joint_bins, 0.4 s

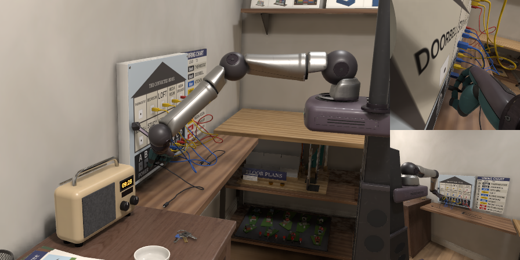R joints -9 91 37 50 83 -80 -13, 699 101 94, 44 -15 -89, -8 -99 13, 1, tips 17 35 105, 19 56 107, 6 45 63, -10 43 56, -22 42 51. Torso joints 865. Base. Camera 32 1565 624, 31 -92 -24, -95 -32 1

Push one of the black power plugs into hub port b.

126 130 126 124 125 129 130 0 128 128 128 128 128 128 128 128 128 128 128 128 128 128 128 128 128 128 128
